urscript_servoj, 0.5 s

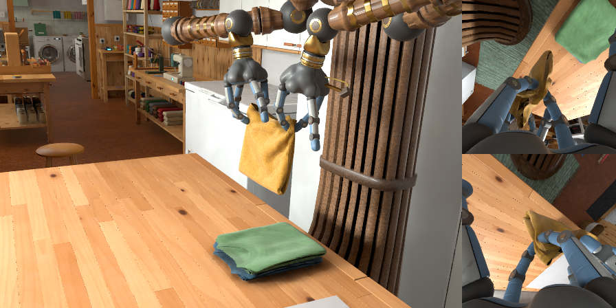R joints 33 81 -89 129 84 -82 21, 469 33 1147, -3 24 -97, 27 94 22, 195, tips 0 -142 158, 12 -1 176, 0 120 173, -12 1 175. L joints 69 105 -101 143 93 -55 -35, 446 195 1157, 4 -28 -96, 29 92 -25, 195, tips 0 151 152, 13 -1 178, 0 -121 173, -10 1 176. Torso joints 473. Base. Camera 1270 1145 1440, -53 -80 -28, -84 54 3
servoj([0.5786, 1.4211, -1.5592, 2.2564, 1.4655, -1.4334, 0.3647]) # right
rq_move(0) # right
set_thumb([0.000, -0.142, 0.158]) # right
set_index([0.012, -0.001, 0.176]) # right
set_middle([0.000, 0.120, 0.173]) # right
set_ring([-0.012, 0.001, 0.175]) # right
servoj([1.2088, 1.8393, -1.7586, 2.5031, 1.6310, -0.9645, -0.6127]) # left
rq_move(0) # left
set_thumb([0.000, 0.151, 0.152]) # left
set_index([0.013, -0.001, 0.178]) # left
set_middle([0.000, -0.121, 0.173]) # left
set_ring([-0.010, 0.001, 0.176]) # left
set_torso([0.473])
set_base([0.000, 0.000, 0.0000])

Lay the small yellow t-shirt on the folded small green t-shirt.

set_index([-0.001, 0.000, 0.168]) # right
set_ring([0.000, 0.000, 0.168]) # right
set_index([0.000, 0.000, 0.170]) # left
set_ring([0.003, 0.000, 0.168]) # left
set_base([0.001, 0.006, 0.0001])
